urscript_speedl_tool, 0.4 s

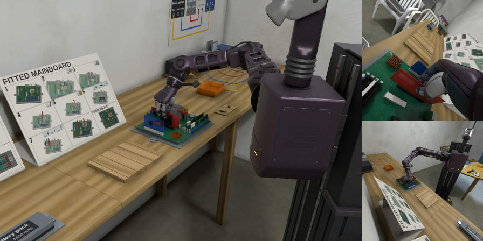R -32 580 1241, -5 100 3, -62 -1 -78, 5, tips 11 28 104, 17 45 105, 2 46 105, -8 36 48, -18 35 44. Base. Camera 651, 2 43 90, 100 -5 0

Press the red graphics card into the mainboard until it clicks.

speedl(in_tool([-0.002, -0.001, -0.001, 0.00, 0.00, 0.00]), a=5)
rq_move(255)
set_thumb([-0.005, 0.003, -0.002])
set_index([0.001, 0.003, 0.004])
set_middle([0.000, 0.000, 0.000])
set_ring([-0.001, 0.003, -0.003])
set_little([-0.001, 0.000, -0.003])
set_base([0.000, 0.000, 0.000])
